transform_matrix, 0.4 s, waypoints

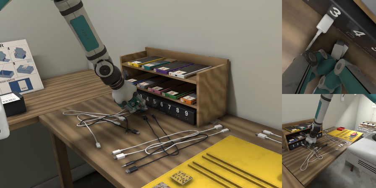R 649 159 10, 52 7 -85, -8 -99 -14, 10, tips 0 -3 141, -21 7 90, 15 20 147, 11 2 116, 10 -9 114. Base. Camera 159 -779 459, 45 82 -34, 86 -50 -7
matrix: 0.849 -0.083 0.523 0.649 -0.142 -0.987 0.073 0.159 0.510 -0.136 -0.849 0.010; gripper: 0.010; thumb: 0.000 -0.003 0.141; index: -0.021 0.007 0.090; middle: 0.015 0.020 0.147; ring: 0.011 0.002 0.116; little: 0.010 -0.009 0.114
base: 0.000 0.000 0.000

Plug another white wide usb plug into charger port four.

matrix: 0.848 -0.083 0.523 0.649 -0.142 -0.987 0.073 0.159 0.510 -0.136 -0.849 0.010; gripper: 0.005; thumb: 0.000 0.000 0.139; index: -0.020 0.006 0.093; middle: 0.011 0.015 0.147; ring: 0.009 -0.008 0.108; little: 0.014 -0.001 0.106
